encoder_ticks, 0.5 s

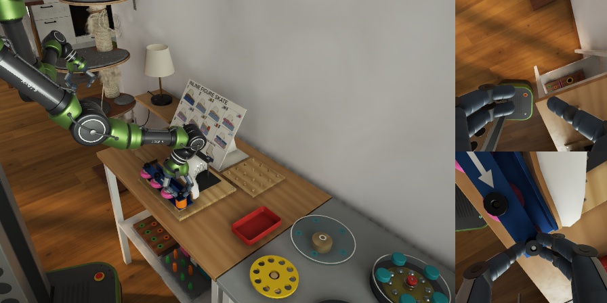R joints -14 29 43 9 -108 15, 540 -90 103, 6 -1 -100, 100 -1 6, 14, tips 0 -15 145, 12 16 146, -12 17 146. L joints 82 2 106 41 -101 104, 204 601 249, 0 0 -100, 100 -7 0, 38, tips 0 28 129, 12 -27 131, -12 -27 130. Torso joints 837. Base. Camera 405 -1080 960, 25 79 -56, 96 -28 3
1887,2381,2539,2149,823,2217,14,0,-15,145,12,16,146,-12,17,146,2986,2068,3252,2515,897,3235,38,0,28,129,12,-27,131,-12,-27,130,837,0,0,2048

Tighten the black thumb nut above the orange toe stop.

1948,2260,2729,2460,1071,2916,0,0,15,128,12,-7,136,-12,-9,135,2986,2067,3255,2515,896,3235,39,0,28,129,12,-27,131,-12,-27,130,837,0,0,2048
